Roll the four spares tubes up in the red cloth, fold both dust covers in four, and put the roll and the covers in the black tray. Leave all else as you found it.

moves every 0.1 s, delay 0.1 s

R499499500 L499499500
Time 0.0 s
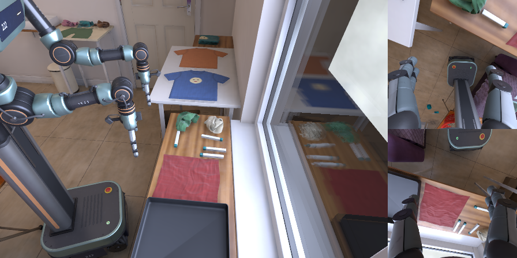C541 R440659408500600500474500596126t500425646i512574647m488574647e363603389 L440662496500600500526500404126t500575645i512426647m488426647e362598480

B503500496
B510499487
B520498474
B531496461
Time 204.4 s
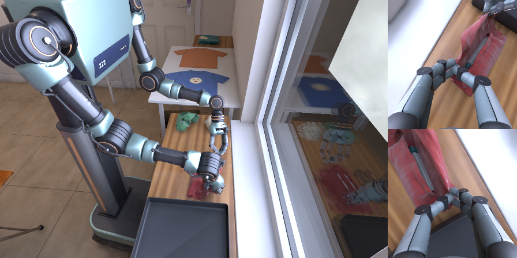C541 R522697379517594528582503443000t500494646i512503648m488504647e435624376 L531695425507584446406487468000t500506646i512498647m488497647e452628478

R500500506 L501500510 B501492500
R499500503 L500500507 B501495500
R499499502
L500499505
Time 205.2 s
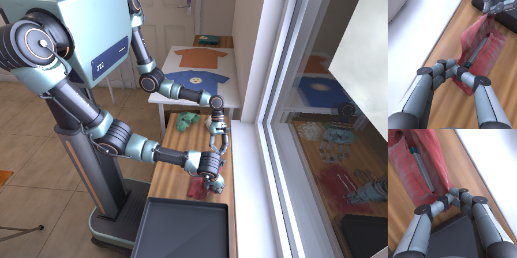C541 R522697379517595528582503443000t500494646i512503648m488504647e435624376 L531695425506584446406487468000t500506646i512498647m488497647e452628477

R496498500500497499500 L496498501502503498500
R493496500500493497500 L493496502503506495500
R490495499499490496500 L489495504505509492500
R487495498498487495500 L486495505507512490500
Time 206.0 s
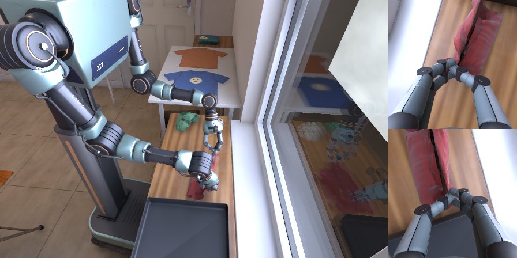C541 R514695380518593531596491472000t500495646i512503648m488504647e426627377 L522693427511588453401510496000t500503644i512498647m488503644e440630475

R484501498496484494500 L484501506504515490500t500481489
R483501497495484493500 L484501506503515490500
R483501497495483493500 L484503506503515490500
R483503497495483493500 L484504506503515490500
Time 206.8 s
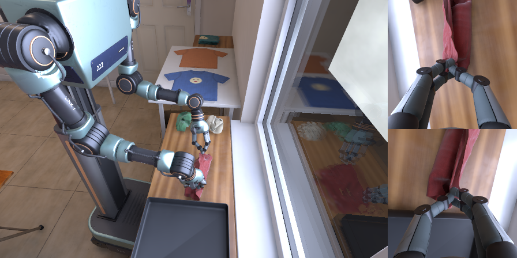C541 R502697381523592531594471518000t500495646i512504648m488504647e411630381 L510695429515587453414535537000t500502644i512496648m488502645e424630476

R484510497495484493500 L486511507503514490500
R484511496494484492500 L486514507503514490500
R485513496493484493500i500479488 L487515506503513491500
R486515497493485494500t500522487 L488516505503512491500
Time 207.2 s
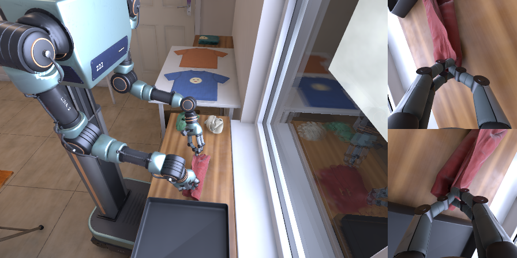C541 R496701382525592531583463542000t500495646i512506649m488504647e405630382 L504701429517586451428545554000t500501644i512496648m488502645e419629477

R489514497494488495500 L490515505503510493500
R492510496495491496500 L493512505503507495500
R495505495 L497506505502504497500
hold
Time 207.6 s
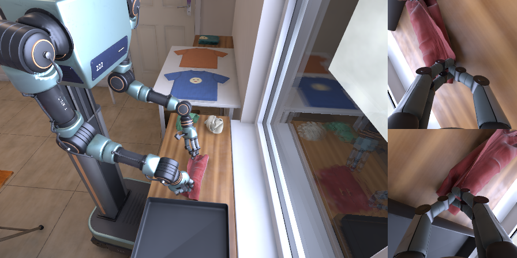C541 R492706383527592530573461556000t500496645i512507649m488505647e402630382 L500706430519585451440549563000t500501644i512495648m488501645e417629478

hold
R499500500t500516491i500485492m500487494 L499500500
Rt500510495i500489495m500491496
hold
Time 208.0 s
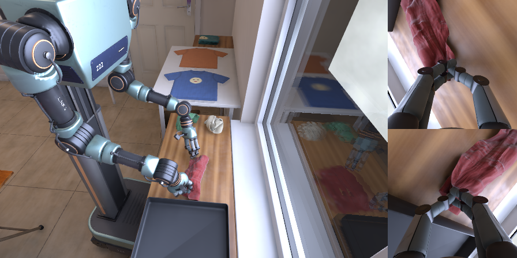C541 R492707381526592528573462557000t500496645i512504648m488505647e402630382 L500707431519586452441549564000t500500643i512500646m488501645e417629478

hold
R500500501
Lt500505502i500496501m500495502
Lt500506502i500495501m500494502
hold
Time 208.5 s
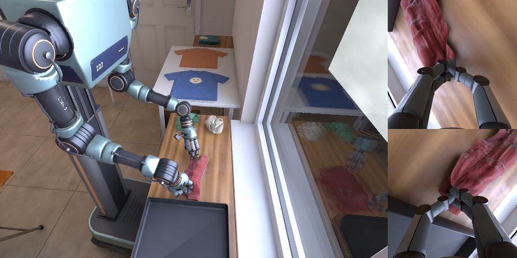C541 R492707382526592528573462557000t500496645i512504648m488505647e402630382 L500707431519585452441549564000t500503643i512497647m488498645e417629478

Lt500503501i500498500m500497501
Lt500502500i500499500m500498501
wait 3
Lt500502500
hold
R498500500 Li500499500m500497501
R497502499
R496503498 Lt500502500
R496504498 Lm500496501
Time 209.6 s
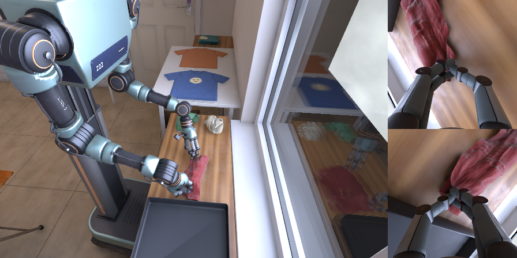C541 R492708381526592528573462557000t500496645i512504648m488505647e402630382 L500707431519585452441549564000t500503643i512497646m488498645e417629478

R496504499
R497503499 Lt500502501
Lt500503501
Lm500496502
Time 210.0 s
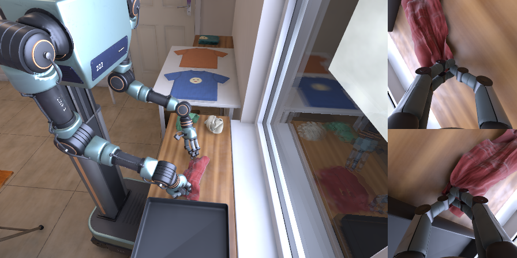C541 R490709381526592528573462557000t500496645i512504648m488505647e401630381 L500707431519585452441549564000t500504643i512497646m488498644e417629478

Lm500496502
Lm500496502
Ri500490495m500492496
Rt500504497i500496497m500497498 Lt500501500m500499500
Rt500493499i500507498m500507499 Lt500494496i500505497m500507497
Rt500485500i500514499m500513500 Lt500486492i500511494m500513494
Rt500483501i500516499m500514500 Lt500484491i500513493m500515493
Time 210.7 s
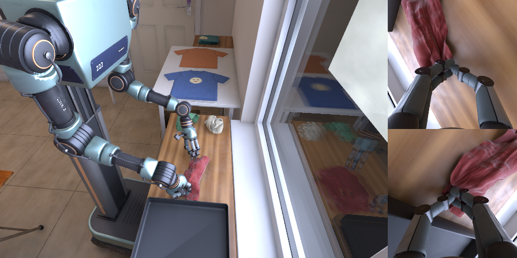C541 R490709381526592528573462557000t500493644i512506646m488508646e401630381 L500707431519586452441549564000t500505642i512497646m488496646e417629478

Rt500485501m500510501 Lt500491495i500508496m500508496
Rt500487501i500505500m500504500 Lt500498499i500502499m500502499
Rt500488502 Lt500504502i500497501m500497501
Rt500489502 Lt500504502m500498501
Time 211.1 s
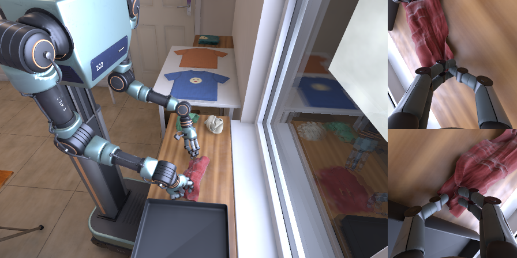C541 R491709381527592528573461557020t500482643i512519646m488519646e402630381 L500707431519585452441549564000t500504641i512498645m488497645e417629478

Rt500497502i500499500m500498500
Rt500504500i500495499m500495499
Rt500510498i500491497m500491497
Rt500510497i500491497m500491497 Lt500497499i500503499m500503499
